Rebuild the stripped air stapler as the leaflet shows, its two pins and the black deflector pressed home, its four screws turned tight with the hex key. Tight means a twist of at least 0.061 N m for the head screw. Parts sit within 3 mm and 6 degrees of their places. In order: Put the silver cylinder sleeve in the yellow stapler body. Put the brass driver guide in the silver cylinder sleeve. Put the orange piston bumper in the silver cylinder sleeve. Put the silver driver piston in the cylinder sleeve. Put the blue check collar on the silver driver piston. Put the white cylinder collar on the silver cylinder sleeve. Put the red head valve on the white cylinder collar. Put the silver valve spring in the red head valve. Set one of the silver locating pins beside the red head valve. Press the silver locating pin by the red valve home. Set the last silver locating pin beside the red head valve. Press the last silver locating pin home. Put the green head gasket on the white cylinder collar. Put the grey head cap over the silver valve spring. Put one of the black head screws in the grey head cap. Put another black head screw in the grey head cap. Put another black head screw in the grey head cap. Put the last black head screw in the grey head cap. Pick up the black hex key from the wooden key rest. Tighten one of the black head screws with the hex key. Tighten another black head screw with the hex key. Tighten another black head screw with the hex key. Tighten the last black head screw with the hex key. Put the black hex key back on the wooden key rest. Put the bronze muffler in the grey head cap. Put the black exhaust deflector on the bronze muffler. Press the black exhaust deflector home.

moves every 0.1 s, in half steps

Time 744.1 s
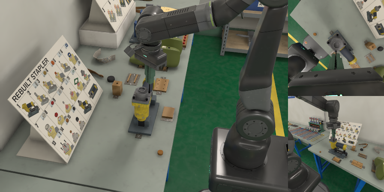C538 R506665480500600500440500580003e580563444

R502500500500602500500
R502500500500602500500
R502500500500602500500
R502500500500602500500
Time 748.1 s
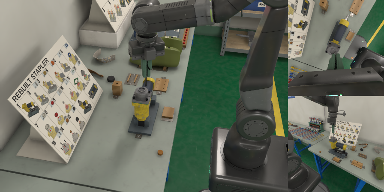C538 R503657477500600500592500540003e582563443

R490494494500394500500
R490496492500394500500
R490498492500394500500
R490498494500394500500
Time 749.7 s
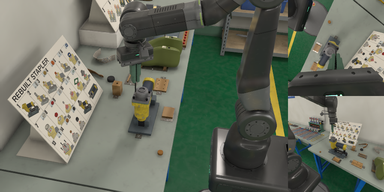C538 R494659471500600500413500450003e574564443

R493514495500396500500
R495516497500402500500
R497514497500422502500
R500512498500444502500
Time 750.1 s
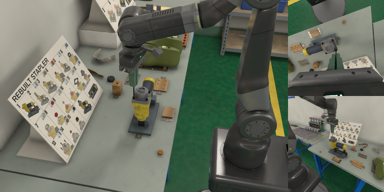C538 R492662471500600500462500407003e572564443

R502510500500470500500
R502508500
R500506500500498500500
R500506500
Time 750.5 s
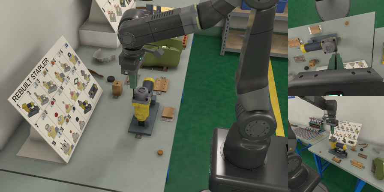C538 R492664471500600500471500404003e571564444

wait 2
R502500500
hold
R502500500500508500500
R502500500500546500500
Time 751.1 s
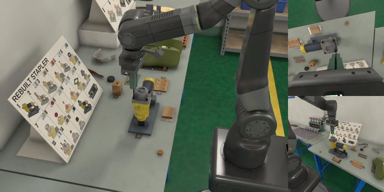C538 R492664471500600500468500405003e571564444

R502500500500586500500
R502500500500604500500
R502500500500608500500
R502500500498608500500
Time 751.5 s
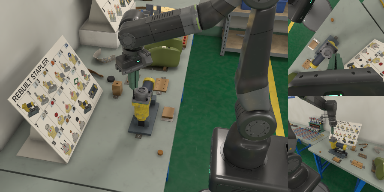C538 R492664471500600500413500451003e571564444

R502500500498608498500
R502500500500608498500
R502500500500606500500
R502500500500606500500
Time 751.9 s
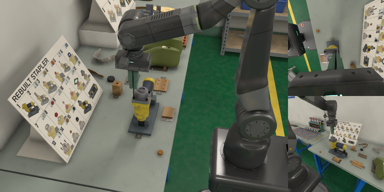C538 R492664471500600500405500530003e571564444

R502500500500608500500
R502500500500608498500
R502500500500608500500
R502500500500608500500
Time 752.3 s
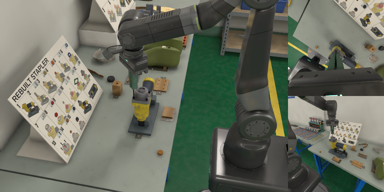C538 R492664471500600500458500591003e571564444

R502500500498608500500
R502500502498608500500
R502500500500606500500
R502500500500606498500
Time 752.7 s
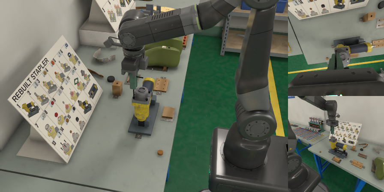C538 R492664471499600500528500596003e571564444

R502500500500608498500
R502500500500608500500
R502500500500608500500
R502500502500608500500
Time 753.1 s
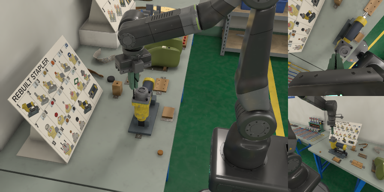C538 R492664471500600500594500535003e571564444

R502500502500608500500
R502500500500608500500
R502500500500606500500
R502500500500606500500
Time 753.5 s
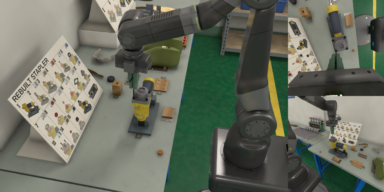C538 R492664471500600500590500456003e571564444

R502498500500600500500
R502492500500554500500
R502486502500500500500
R502490502500448500500
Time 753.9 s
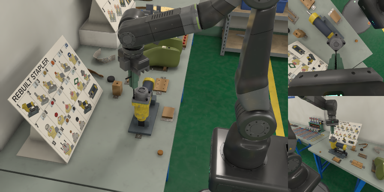C538 R492663471500600500565500424003e572564444

R502496500500412500500
R500500498500398500500
R500500500500394500500
R502500500500394500500
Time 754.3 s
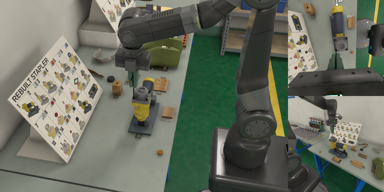C538 R492663471500600500599500487003e572564444

R502498500500394500500
R502498500500394500500
R502500500500394500500
R502500500500394500500
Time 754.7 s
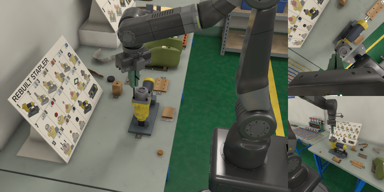C538 R493663471500600500584500555003e572564444

R500500500500394500500
R500498500502394500500
R500498500502394500500
R502500500500394500500
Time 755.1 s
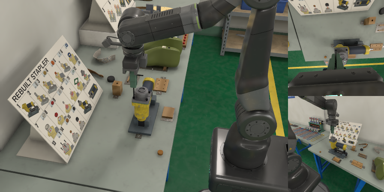C538 R492663471500600500508500600003e571564443

R502500500500394500500
R502500500500394500500
R502500500500394500500
R500500500500394500500
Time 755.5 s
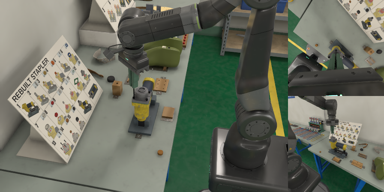C538 R493663471500600500433500574003e571564444

R500498500500394500500
R502498500500394500500
R502498500500394500500
R502500500500394500500
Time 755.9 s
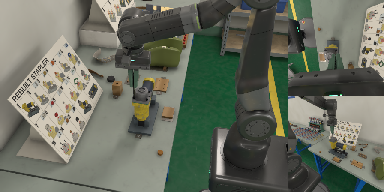C538 R493663471500600500400500502003e571564444

R500500500500394500500
R500500500500394502500
R502500500500394502500
R502498500500394500500
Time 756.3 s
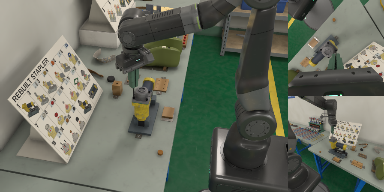C538 R492663471500600500423500436003e572564443

R502498500500400500500
R502502500500438500500
R502504500
R500506500
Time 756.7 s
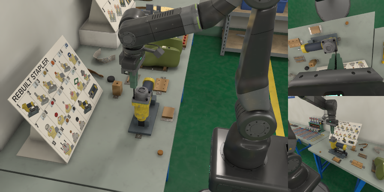C538 R493663471500600500470500405003e572564443

R500508500500500500500
hold
hold
hold
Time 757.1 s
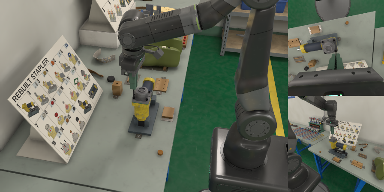C538 R492664471500600500470500405003e571564444

R502500500500546500500
R502500500500592500500
R502500500500606500500
R502500500500606500500
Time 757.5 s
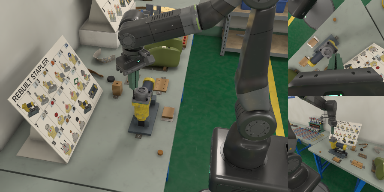C538 R492664471500600500419500442003e571564444

R502500500500608500500
R502500500498608498500
R502500500498606498500
R502500500500608500500
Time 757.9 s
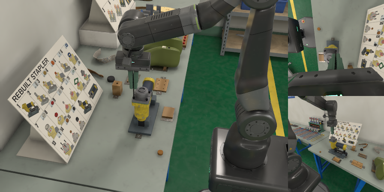C538 R492664471500600500402500520003e571564444

R502500500500608500500
R502500500500608500500
R502500500500608498500
R502500500500606500500
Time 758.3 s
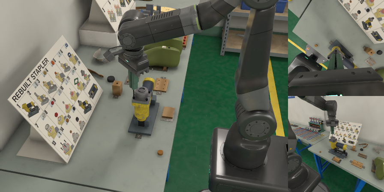C538 R492664471500600500449500586003e571564444

R502500500500606500500
R502500500500608500500
R502500500498608500500
R502500502498608500500
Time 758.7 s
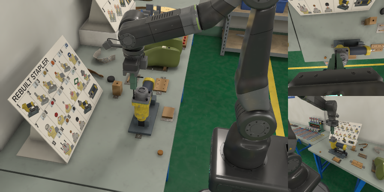C538 R492664471499600500528500596003e571564444

R502500500500608500500
R502500500500608498500
R502500500500608500500
R502500500500608500500
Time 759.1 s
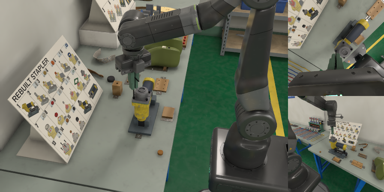C538 R492664471500600500590500544003e571564444

R502500500500606500500
R502500502498606500500
R502500502500608500500
R502500500500608498500
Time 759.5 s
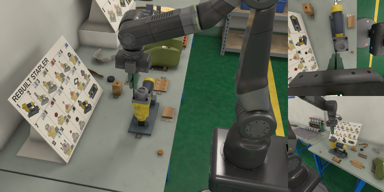C538 R492665471500600500594500465003e571564444

R502500500500608500500
R502498500500598500500
R502492500500554500500
R502486500500500500500
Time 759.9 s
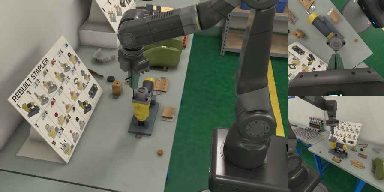C538 R492664471500600500562500422003e571564444

R502488500500448500500
R502496500500412500500
R500500500500398500500
R500500500500394500500
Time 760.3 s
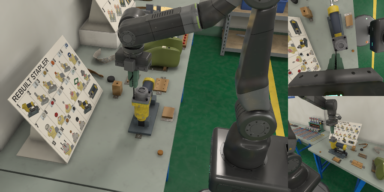C538 R492663471500600500597500477003e572564444

R502500500500394500500
R502500500500394500500
R502498500500394500500
R500498500502394500500
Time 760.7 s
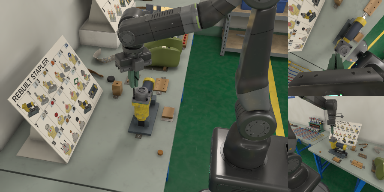C538 R493663471500600500584500555003e571564444

R500500500500394500500
R502500500500394500500
R502500502500394500500
R502500500500394500500
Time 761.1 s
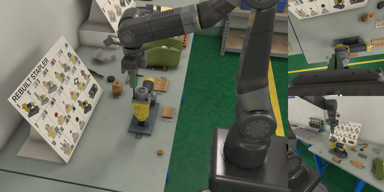C538 R493663471500600500518500598003e571564444

R500500500500394500500
R502498500500394502500
R502498500500394502500
R502500500500394500500
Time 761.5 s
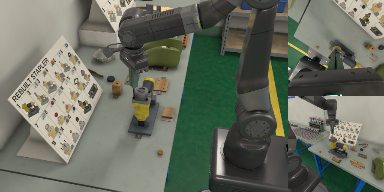C538 R493663471500600500449500586003e572564444

R500500500502394500500
R500498500500394500500
R502498500500394500500
R502500500500394500500
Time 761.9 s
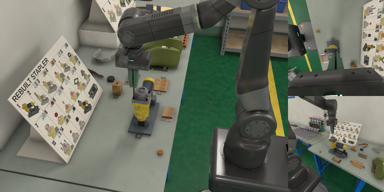C538 R493663471500600500401500512003e571564444

R502500500500394500500
R500500500500394500500
R500500500500394502500
R502498500500394502500
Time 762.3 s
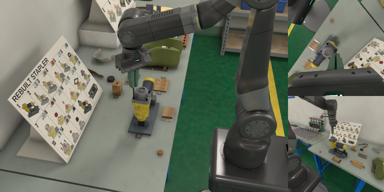C538 R492663471500600500423500436003e571564444

R502498500500394500500
R502500500500400500500
R500502500500438500500
R502504500
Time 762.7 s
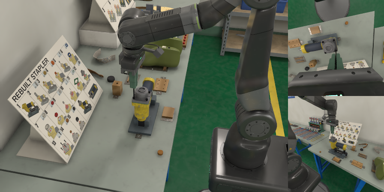C538 R492663471500600500470500405003e571564444

R502506500
R502506500500500500500
R500506500
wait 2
R500498500
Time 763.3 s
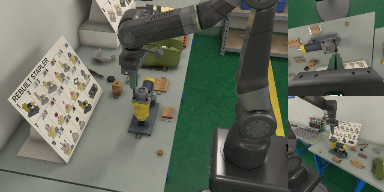C538 R493664471500600500470500404003e571564444

R500492500
hold
hold
R502502500
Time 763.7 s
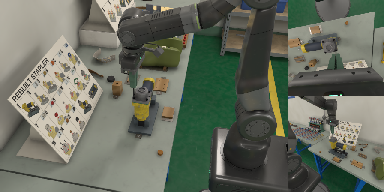C538 R492663471500600500470500405003e571564444

R502506500
R500508500
R500506500
R502504500
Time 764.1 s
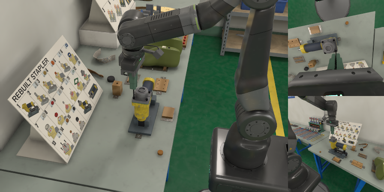C538 R492665471500600500470500405003e571564444

hold
hold
R502500500500544500500
R502500500500590500500
R502500500500606500500
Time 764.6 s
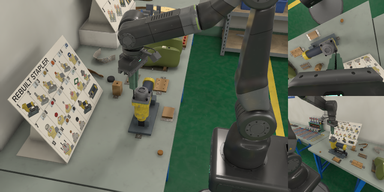C538 R492665471500600500440500420003e571564444

R502500500500608500500
R502500500500608500500
R502500500500608500500
R500500500500608500500
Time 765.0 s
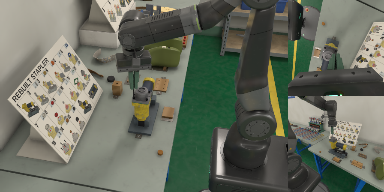C538 R492665471500600500401500490003e571564444

R500500500500608498500
R500500500498608500500
R502500500500606500500
R502500500500606500500
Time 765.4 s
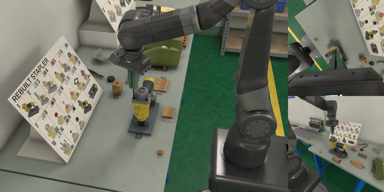C538 R492665471500600500419500558003e571564444

R502500500500608500500
R502500500500608500500
R502500500500608500500
R502500500500608500500
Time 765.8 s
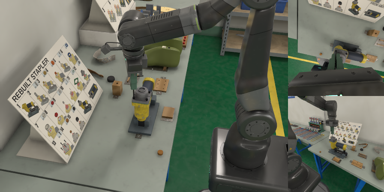C538 R492665471500600500487500599003e571564444

R502500500500608500500
R502500500500606500500
R502500500498606500500
R502500500498608500500
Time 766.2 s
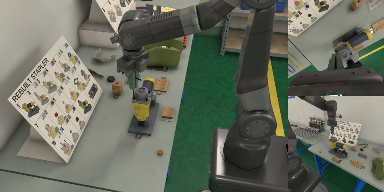C538 R492665471500600500571500570003e571564444

R500500500500608500500
R500500500500608500500
R502500500500608500500
R502500500500608500500
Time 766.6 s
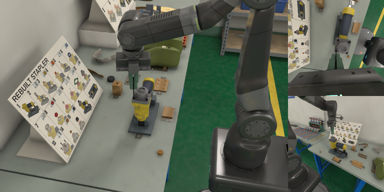C538 R492665471500600500600500505003e571564444

R502500500500608500500
R502500500500606500500
R502498500500598500500
R502492500500554500500
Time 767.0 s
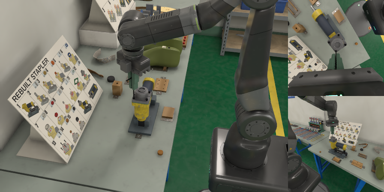C538 R492665471500600500566500425003e571564444

R502486500500500500500
R502490500500448500500
R500496500500412500500
R500500500500398500500
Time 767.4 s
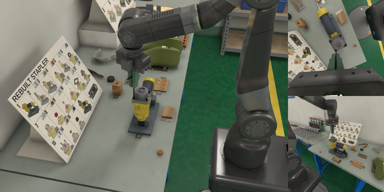C538 R492663471500600500586500449003e571564444

R502500502500394500500
R502500502500394500500
R500498500500394500500
R500498500500394500500
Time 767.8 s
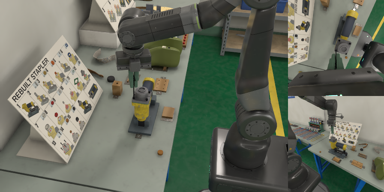C538 R492663471500600500596500527003e571564444

R502500500500394500500
R502500500500394500500
R502500500500394500500
R502500500500394500500
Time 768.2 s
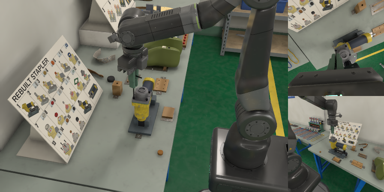C538 R492663471500600500546500589003e571564444

R502500500500394500500
R500498500500394500500
R500498500500394500500
R502500500500394502500
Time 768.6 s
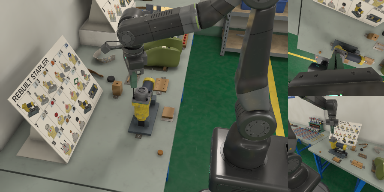C538 R492663471500600500468501595003e571564444

R502500500500394502500
R502498500502394500500
R500498500502394500500
R500500500500394500500
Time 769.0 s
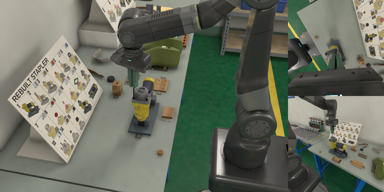C538 R492663471500600500409500541003e571564444

R502500500500394500500
R502500500500394500500
R502498500500394500500
R500498500500394500500
